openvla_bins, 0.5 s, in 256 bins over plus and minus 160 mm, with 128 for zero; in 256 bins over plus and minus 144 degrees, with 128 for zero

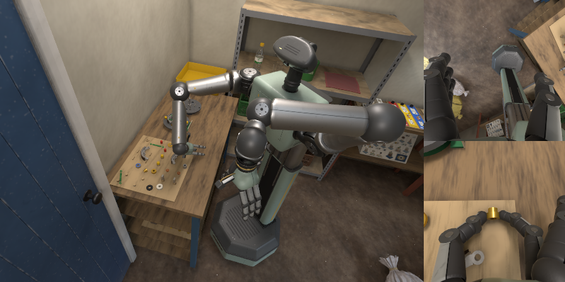R -143 48 1521, 12 3 99, 98 16 -12, 16, tips 0 -20 145, 23 95 136, 0 14 146, -23 95 136. L 81 169 752, -8 71 70, -51 -63 59, 126, tips 0 76 145, 23 -74 147, 0 -74 147, -23 -74 147. Base. Camera 1135, 8 -71 -70

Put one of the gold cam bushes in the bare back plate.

129 123 123 128 128 128 3 128 127 128 128 127 128 128 130 129 128 127 128 128 128 128 128 128 128 255 128 128 128 128 128 128 128 128 128 128 128 128 128 128 128
